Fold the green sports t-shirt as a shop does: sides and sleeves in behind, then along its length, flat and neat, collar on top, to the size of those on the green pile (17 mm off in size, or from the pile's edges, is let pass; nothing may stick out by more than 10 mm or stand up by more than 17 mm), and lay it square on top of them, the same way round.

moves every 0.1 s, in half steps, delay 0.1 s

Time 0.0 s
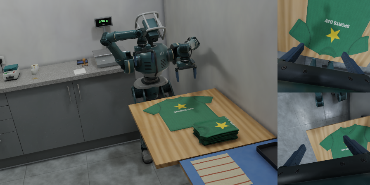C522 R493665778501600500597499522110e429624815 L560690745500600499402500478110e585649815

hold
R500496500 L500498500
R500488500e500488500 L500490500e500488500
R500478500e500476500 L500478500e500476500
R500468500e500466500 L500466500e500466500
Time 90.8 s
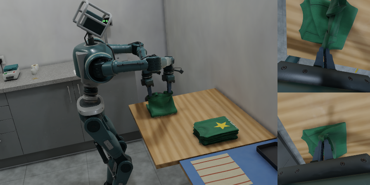C522 R531706737494600499522501402005e509632669 L498706728505600502522500403005e484643802

R500504504498500500500 L498504502498500500500
R498506506496500498500 L498506506496500498500
R498510508494500498500 L498510508494500498500
R497512510492500498500 L499514510492500498500
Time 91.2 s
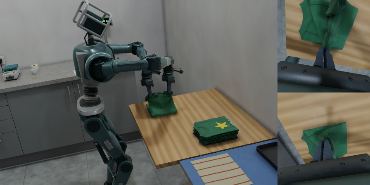C522 R530707738495600497522498402005e509632671 L498707729506600499522498403005e483644804

R497514512490498499500 L497516512490500499500
R497518514490498497500 L497518514490500499500
R497520516488500497500 L497518514488500497500
R497520516488500497500 L497520514488500497500
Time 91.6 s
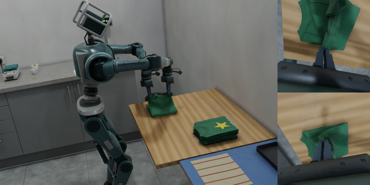C522 R530711741497599488522489403005e510633680 L498711732508599491522489403005e481648812

R497522516486498497500 L495522516486500497500
R497524516486498497500 L497524516486502497500
R497524518486500497500 L497526514486502497500
R497524516486500495500 L497526514484500497500
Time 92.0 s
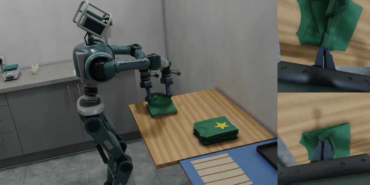C522 R529716744499598479523480405005e510635687 L497716736510598482520480404005e479651819

R497526514484498495500 L495524514484500497500
R497526514484498497500 L497524514484500497500
R497524514486500497500 L497526512484502497500
R499524514486500497500 L499524512484502497500
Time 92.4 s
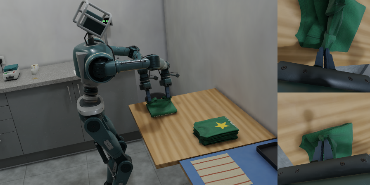C522 R529721748502595468523468408005e508639698 L496721739512595470520468407005e474656827

R499524512486498497500 L499522510486500497500
R499522510488498497500 L498522508488500497500e481512523
R498520508488500497500 L498520508488500497500
R498518506488500497500 L498518508488500497500
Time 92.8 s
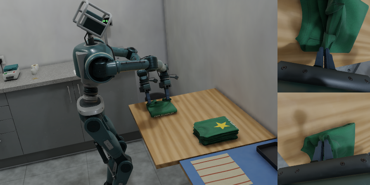C522 R528726750504591458522458412005e505644708 L496726741514591460518458411005e469660833

R498516506490498497500 L498516508490500497500
R498512506492498496500 L498514504492502498500
R498510504494500498500 L498510502492502498500
R500508502 L500508502
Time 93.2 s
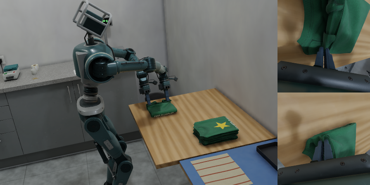C522 R528729751507587452522451415005e502648714 L496729742515587454516452414005e465663837

R500506502498500500500 L500506502
L500502500498500500500
L500500500
hold
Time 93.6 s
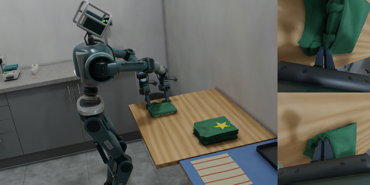C522 R528730752507587450522450416005e500649716 L496730742515586452516450415005e463664838

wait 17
R500500500502500500500 L500500500502500500508
R500500502504500502505 L500500502504498502510
R500500502506500502500 L500498504508498502504
R500498504510500501508 L500498504510500503503
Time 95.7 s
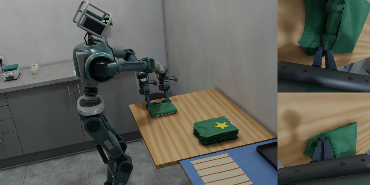C522 R528730752506587452522452415010e501649716 L496730742515587454517451414015e464664838

R500498506514500503500 L498498504514500503500
R498498506514502503504 L498498506514498503509
R498498506514502503500 L498498506514498503500
R498496506514500503500 L498498506514500503500
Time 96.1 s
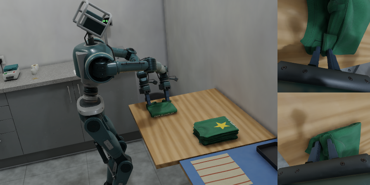C522 R527730753504592461522461411022e504647710 L495730744513592463519461410021e467662834

R498498506512500503500 L498498506514500503500
R498498508512502503503 L500498508512498503503
R497498512514502503500 L499498510512500503500
R499500512514500503500 L497500512514500503500
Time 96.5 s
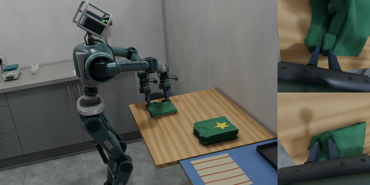C522 R527729755502595469523470407025e505646707 L495729745512595472520470407024e470660832

R497500512512500503500 L497500514514500503500
R497500512512502503500 L497498514512500503500
R497498512514502503500 L497498514512498503500
R497498514514500503500 L497498512512498503500
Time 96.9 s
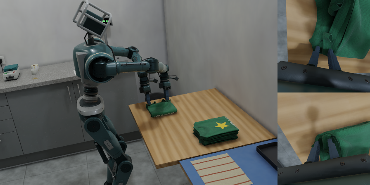C522 R527729757499598479522479405025e506646703 L494729748509598481521480404024e472658830

R499498512512500501500 L499498510512500501500e511486487
R497498510510500501500 L499496510512500501500e511484487
R498494506508500502500 L498494508510500501500
R498490506508500504500 L498492506508500502500
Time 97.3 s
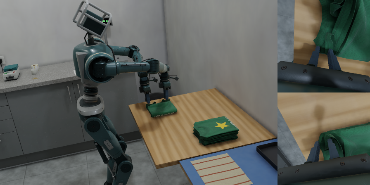C522 R526728760497599489523490403025e507646699 L494728751508599492522490403024e474655827

R498488506510500503500 L498488506508500504500
R498486506510500501500 L498484506508498504500
R500484504508502502500 L498484504508498502500
R500484504506502502500 L500486504508500502500
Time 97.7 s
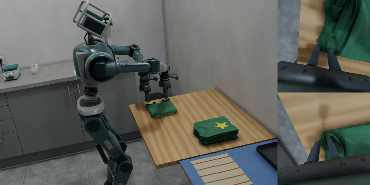C522 R526726761496600495523496403025e508645697 L494726752506600497522496403024e475653826

R500488504 L500488502
R500492502502500500500 L500492502502500500500
L500496502502500500500
hold
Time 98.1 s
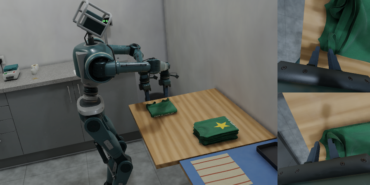C522 R526723762495600498522499402025e508644695 L493723753505600501522500403024e476652825

hold
hold
hold
R500500496502500502500 L500500496
R502500492502500502497 L501500490502500500497
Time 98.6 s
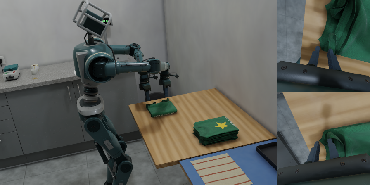C522 R526723762495600499522500402025e508644695 L493723753505600502522500403024e476651824

R503498484502500502500 L505498484
R503496478502500504495 L507496478504500498495
R502496472504500504500 L509496474506500498500
R504498470504500504495 L510498471506500498495
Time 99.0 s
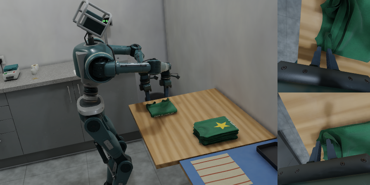C522 R526723758493600501522502402017e509644691 L494723748506600504522503403016e478652820

R506496468504500504500 L512498469506500498500
R504496468506500506497 L510496467506500498500
R504496468 L510496469506500498500
R502498470502500504500 L510496471504500498497
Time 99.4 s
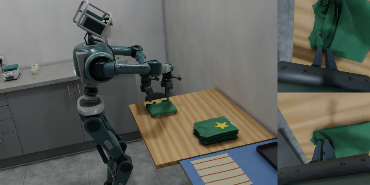C522 R527722750489599505521507403007e509643680 L497722741508599509522507403011e481652809

R503498476502500504500 L507498478e506494472
R503500482 L505500482502500500500
R501502486 L505502488
R499506488500500500503 L503506490
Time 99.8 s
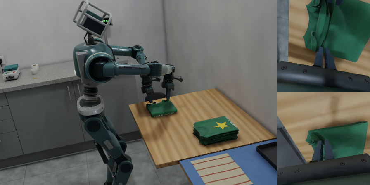C522 R528722746488599506521509403007e509643677 L498722737508599511523509403007e482651805

R499512490500500500503 L504510492
R502514492500500500497 L504514492500500500503
R502516492 L504516494500500500503
R500518494 L504518494
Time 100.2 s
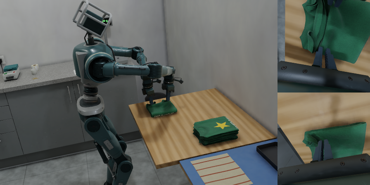C522 R528724744488599506521509403005e509644675 L499724735508599511523509403010e482652802

R500518494 L502518496500500500497
R500514496 L502514496
R500510496 L502510496
R500508498 L502508498
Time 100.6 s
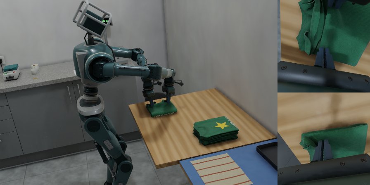C522 R528728743488599506521509403005e508646674 L500728734508599511523509403004e482654800

hold
hold
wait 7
R500502500 L500502500
R500504500 L500504500
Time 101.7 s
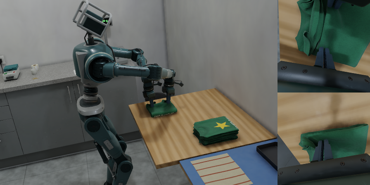C522 R528728742488599506521509403005e508647674 L500728734508599511523509403004e482655800

R500506500 L498506500
R500508500 L498508500
R500508500 L500508500
R500506500 L502506500
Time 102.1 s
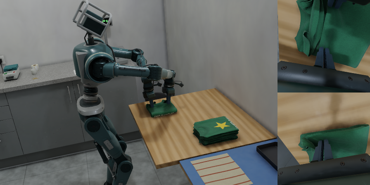C522 R528730742488599506521509403005e508647675 L500730734508599511523509403004e481656800

R500506500 L500506500
R500508500 L500508500
R500508500 L500508500
R500508500 L500506500
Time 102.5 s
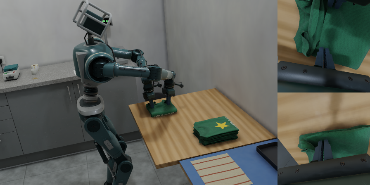C522 R528731742488599506521509403005e508648675 L500731734508599511523509403004e481656800

R500506500 L500506500
R500506500 L500508500
R500508500 L500508500
R498508500 L500508500
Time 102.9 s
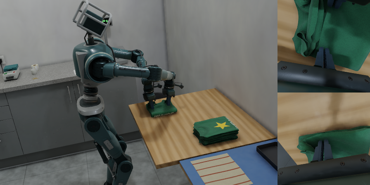C522 R528733743488599506521509403005e508649675 L500733734508599511523509403004e481657799

R500498500 L500498500
L500496500
hold
hold
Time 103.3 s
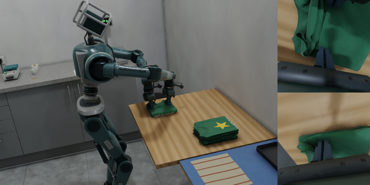C522 R528732743488599506521509403005e508649675 L500733734508599511523509403004e481657799

hold
hold
R498500502500500500504 L500500502500500500504
R498500504500500500508 L498500506500500500508
R498500506 L498500508
